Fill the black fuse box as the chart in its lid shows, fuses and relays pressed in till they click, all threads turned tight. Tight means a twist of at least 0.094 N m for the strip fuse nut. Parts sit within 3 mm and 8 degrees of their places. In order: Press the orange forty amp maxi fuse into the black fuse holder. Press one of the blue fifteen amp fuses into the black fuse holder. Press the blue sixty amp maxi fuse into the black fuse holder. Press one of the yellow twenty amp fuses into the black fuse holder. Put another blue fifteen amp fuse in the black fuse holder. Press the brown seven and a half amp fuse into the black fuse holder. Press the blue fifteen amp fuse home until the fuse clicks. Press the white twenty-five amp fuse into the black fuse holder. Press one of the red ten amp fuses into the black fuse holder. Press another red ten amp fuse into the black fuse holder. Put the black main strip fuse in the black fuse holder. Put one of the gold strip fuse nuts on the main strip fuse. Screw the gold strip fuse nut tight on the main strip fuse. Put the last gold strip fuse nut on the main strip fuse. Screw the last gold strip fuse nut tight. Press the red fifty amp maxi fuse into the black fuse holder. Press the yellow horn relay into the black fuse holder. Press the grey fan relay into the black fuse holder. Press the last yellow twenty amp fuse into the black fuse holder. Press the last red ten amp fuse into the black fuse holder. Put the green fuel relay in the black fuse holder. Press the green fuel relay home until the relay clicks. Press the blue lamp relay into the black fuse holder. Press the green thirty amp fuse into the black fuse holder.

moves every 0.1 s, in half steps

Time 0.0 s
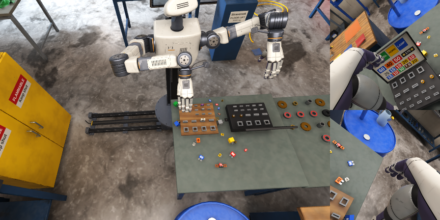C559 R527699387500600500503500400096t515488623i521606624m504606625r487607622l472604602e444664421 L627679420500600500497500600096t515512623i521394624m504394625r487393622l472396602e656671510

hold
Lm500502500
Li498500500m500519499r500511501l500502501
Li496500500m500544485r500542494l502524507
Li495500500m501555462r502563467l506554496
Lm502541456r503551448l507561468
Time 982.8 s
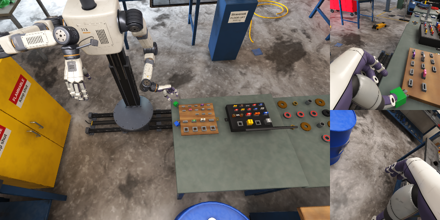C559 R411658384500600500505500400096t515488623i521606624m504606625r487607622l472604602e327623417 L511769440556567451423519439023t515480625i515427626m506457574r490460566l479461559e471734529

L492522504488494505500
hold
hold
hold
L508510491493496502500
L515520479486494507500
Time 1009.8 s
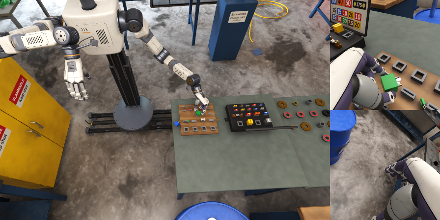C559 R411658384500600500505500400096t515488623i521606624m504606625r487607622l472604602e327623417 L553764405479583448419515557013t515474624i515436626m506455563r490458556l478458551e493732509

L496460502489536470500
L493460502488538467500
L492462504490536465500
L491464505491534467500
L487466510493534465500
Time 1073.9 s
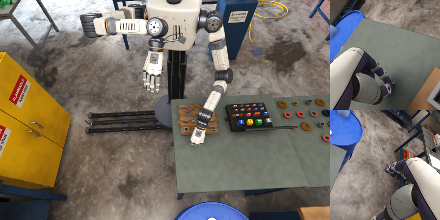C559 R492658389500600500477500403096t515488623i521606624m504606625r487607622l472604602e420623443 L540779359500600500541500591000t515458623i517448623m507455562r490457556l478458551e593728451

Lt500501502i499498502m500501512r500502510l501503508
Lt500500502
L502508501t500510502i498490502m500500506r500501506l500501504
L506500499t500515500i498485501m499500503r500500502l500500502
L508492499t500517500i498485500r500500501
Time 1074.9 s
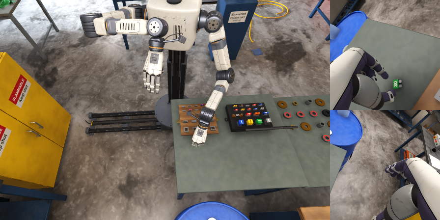C559 R492658389500600500477500403096t515488623i521606624m504606625r487607622l472604602e420623443 L542775358501600500541500591012t515472624i515434625m506457574r490460566l479461559e595727450

hold
Li500501500
hold
L499498502
hold
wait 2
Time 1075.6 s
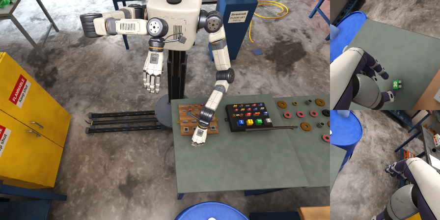C559 R492659389500600500477500403096t515488623i521606624m504606625r487607622l472604602e420623443 L542775358500600500541500591011t515472624i515434625m506457574r490460566l479461559e595727450

L503498497506504505500t500495500i500505500
L506496492511512512500
L510492485519518521500t500495500i500505500
L514492480527524527500t500496499i500504499m500500499
L514490477530528533500t500492498i501508498m500500498r500500498l500500499
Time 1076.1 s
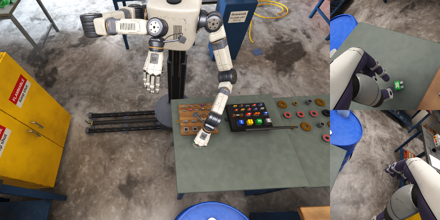C559 R492658389500600500477500403096t515488623i521606624m504606625r487607622l472604602e420623443 L543774356488598514553494585003t515466624i516440625m506457574r490460566l479461559e597723443

L515488479529530537500t500498499i500503499m500499500r500501500l501500500
L512488479525528539500t501495498i501506498m500500499r500500499l500500499
L511490481522524536500t500503501i499496501m500500501r500500501l500500501
L507504485515518528500
L506514492510512519500
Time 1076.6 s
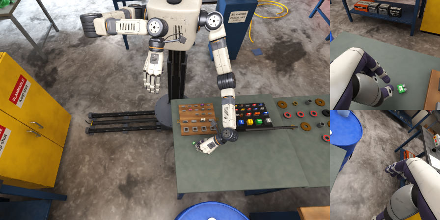C559 R492659389500600500477500403096t515488623i521606624m504606625r487607622l472604602e420623443 L546771352464585539572499569000t515464624i516443625m506457574r490460566l478461559e588712426

L503514500
hold
L502502501500500500500
hold
hold
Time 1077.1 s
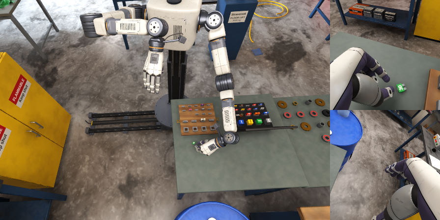C559 R492658389500600500477500403096t515488623i521606624m504606625r487607622l472604602e420623443 L546773352461582542574500567001t515465624i516441625m506456574r490460566l478461560e585709423

L486514517501498498500
L474528531
L479536529500498500500
L488534514
L496522505
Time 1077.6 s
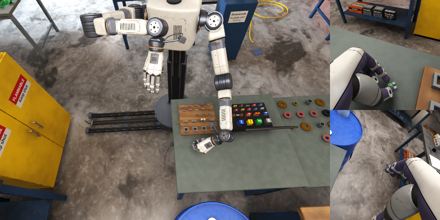C559 R492658389500600500477500403096t515488623i521606624m504606625r487607622l472604602e420623443 L542779357461582542573500568001t515465624i516441625m506456574r490460566l478461560e585714428

L497508500
Lt499501500
Li500499501
hold
Lt499496500i500504500
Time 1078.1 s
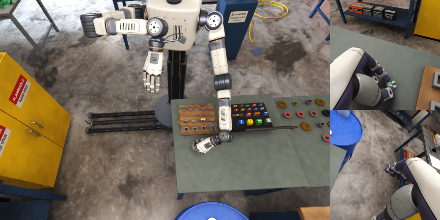C559 R492658389500600500477500403096t515488623i521606624m504606625r487607622l472604602e420623443 L542780357461582542573500568002t515466624i516441626m506457574r490460566l478461560e584714428

Lt499500500i500505500
Lt500501500i501505500
Li501506500
Lt500495499i501504499
Lt500489497i501509496m500500498r500500498l501500498
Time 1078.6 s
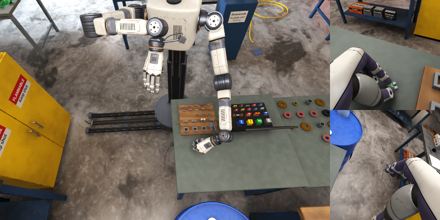C559 R492659389500600500477500403096t515488623i521606624m504606625r487607622l472604602e420623443 L541780357461582541573500568000t516466624i517447626m506457574r490460566l478461560e584714427

Lt500483495i502513494m500500497r500500497
Lm500500497l501500497
L502500501m500500497r500500497l501500497
L503490500m500500497r500500497
L503478500t501488496i502511495m500500497r500500497l500500498
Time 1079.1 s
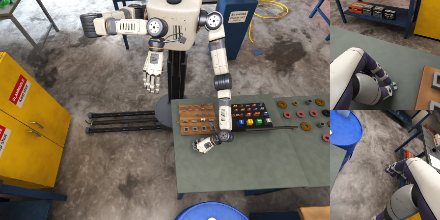C559 R492659389500600500477500403096t515488623i521606624m504606625r487607622l472604602e420623443 L542779357461582542573500568000t515463624i517447625m506456570r490460562l479461556e585715428

L500464500t501493498i501507498m500500497r500500497l500500498
L499468502t501494498i501505498m500500497l500499498
L500482500m500500497r500499498
Lm500499498l500499499
L500500500502500501500r499498499l500499499
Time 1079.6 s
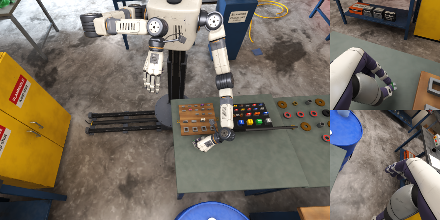C559 R492658389500600500477500403096t515488623i521606624m504606625r487607622l472604602e420623443 L542773357461582542573500568000t514463624i517447625m506456565r491459558l479460553e588716430

hold
hold
L500488500491502498500
L500476503480504496500
L507468514468506494500
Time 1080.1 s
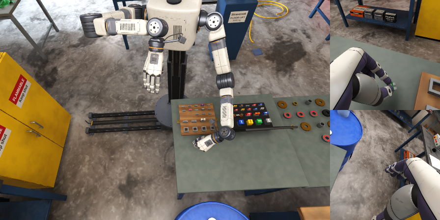C559 R492659389500600500477500403096t515488623i521606624m504606625r487607622l472604602e420623443 L542771357463585537574503567000t515463624i517447625m506455565r490458558l479459552e590717433

L514468524461508494500
L522478536455510494500
L530490548452512492500
L535498555452512489500t501493498i501507498
L537500559451512487500
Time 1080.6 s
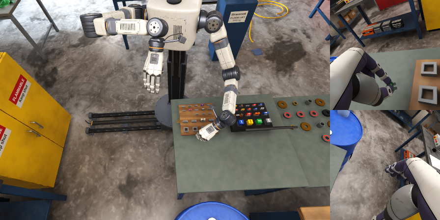C559 R492659389500600500477500403096t515488623i521606624m504606625r487607622l472604602e420623443 L548766366473596502581522555000t515463624i517447625m506455565r490458558l479459552e606724453

L538504560451514487500t501492498i501508497m500500499r500499499
L538506560452514486500t501491497i501509496l500499499
L537506559453512484500t502492498i501507497m500500498
L537506559453512482500t501493498i500506498m500500499
L537506559454512480500t501494498i500505498m501500500
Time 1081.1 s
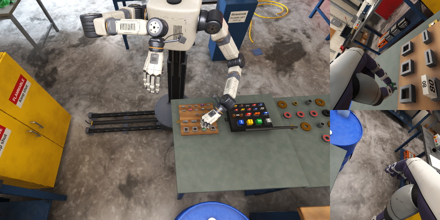C559 R492659389500600500477500403096t515488623i521606624m504606625r487607622l472604602e420623443 L559767381485591461590528533000t515463624i517447625m506455563r490457557l478458552e618724480

L538508558455510479500m500500501l501501501
L538508555458510478500r500500501
L534508549461508481500m500500501
L528508541466506482500
L523508538470506483500
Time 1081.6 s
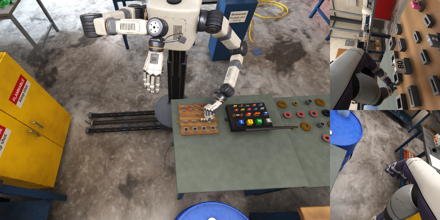C559 R492659389500600500477500403096t515488623i521606624m504606625r487607622l472604602e420623443 L568768394497572431597519516000t514463624i516447625m507455564r490457558l479459552e625717501

L520506532474504484500
L520508529477504486500e497490544
L515516523482504490500
L511522515488502493500
L506516508493500496500
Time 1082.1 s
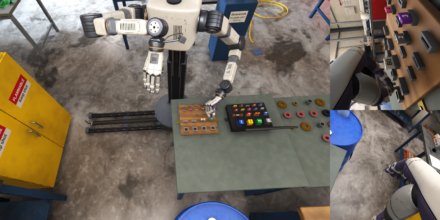C559 R492658389500600500477500403096t515488623i521606624m504606625r487607622l472604602e420623443 L573771400502558419599510510000t514463624i516447625m507455565r490457558l479459552e622716512

L502506504497500497500
hold
hold
L498504499502500494500
L498506499502502488500
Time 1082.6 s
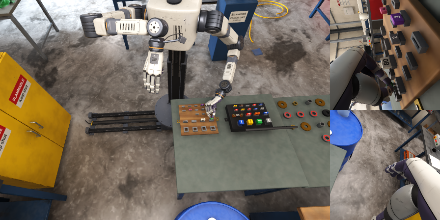C559 R492659389500600500477500403096t515488623i521606624m504606625r487607622l472604602e420623443 L573772401504558418599508510000t514463624i516447625m507455565r490457558l479459552e622716512

L500508497499502489500e522486480
L498510499499500494500
hold
L500502500
hold
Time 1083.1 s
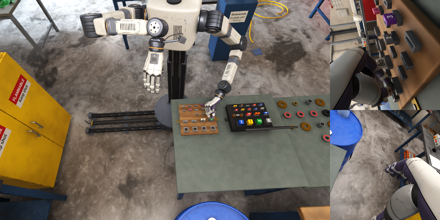C559 R492659389500600500477500403096t515488623i521606624m504606625r487607622l472604602e420623443 L573774401506557418600503510000t514463624i516447625m507455565r490457558l479459552e625714510

hold
L500502500
Lm500500501
L500502500t501496499i500502499m500500502r500501502l501500502
Lt501501500i500497500m500502504r500502504l501502503
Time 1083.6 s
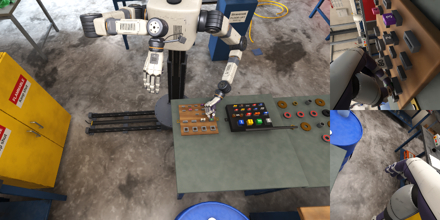C559 R492659389500600500477500403096t515488623i521606624m504606625r487607622l472604602e420623443 L573774401506557418599503510000t515463624i516446625m507455566r490458559l479459554e625715510

Lt500504500i499493500m500501507r500502507l500501505
Li499492500
Li499494501m500500505r500500504l500500503
L500498500r500500502
L500484500l500500501
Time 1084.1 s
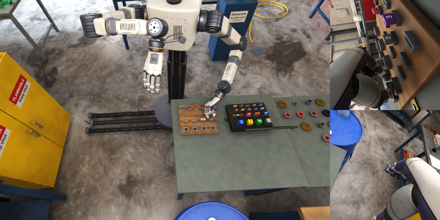C559 R492659389500600500477500403096t515488623i521606624m504606625r487607622l472604602e420623443 L573774401506558418599503510004t515467624i515438626m507457574r490460566l479461559e625715510

L500472500i500501500l500500501
L500464500
L502464501
L500476500
hold
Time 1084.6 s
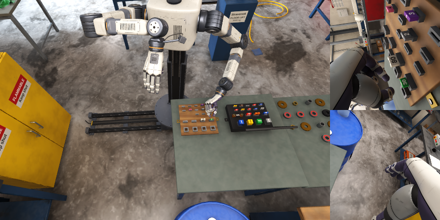C559 R492659389500600500477500403096t515488623i521606624m504606625r487607622l472604602e420623443 L573766401506558418599503510004t515467624i515439626m507457574r490460566l479461559e626713511

hold
hold
L501490493506498508500t501502501i500498500
L502480486515494520500
L500468474524486533500
L500462469532480542500
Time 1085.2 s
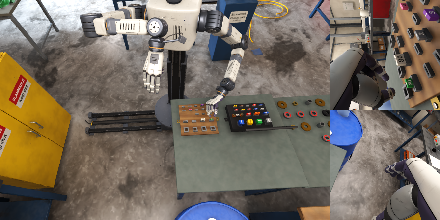C559 R492659389500600500477500403096t515488623i521606624m504606625r487607622l472604602e420623443 L573763398502566425598515516007t515469625i516438626m507457574r490460566l479461559e627713509

L496462471537474544500
L491468477539470540500e474530484
L485474487542464535500e454544493
L480480493545460530500e437552497
L477488499543456523500e422556497
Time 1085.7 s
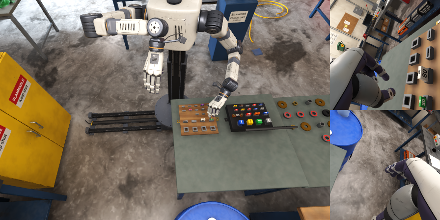C559 R492658389500600500477500403096t515488623i521606624m504606625r487607622l472604602e420623443 L570755394493588452578535552007t515469625i516437626m507457574r490460566l479461559e618722505

L477494502543452520500e411558494
L486500504540450515500e407554493
L495506503538446511500e406546492
L507516504532442508500
L520524504527440505500e444520498
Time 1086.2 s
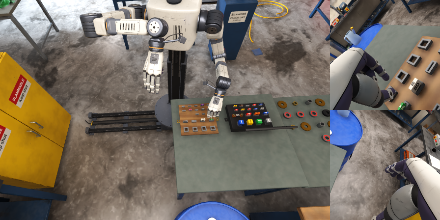C559 R492658389500600500477500403096t515488623i521606624m504606625r487607622l472604602e420623443 L568757396495598482538519591007t515469625i516437626m507457574r490460566l479461559e594735503

L533530504521440499500e484506500
L539534504515440497500e503500500
L531536503510454498500e507498501
L520532501507470498500e508498499
L510518501504484498500e505498497
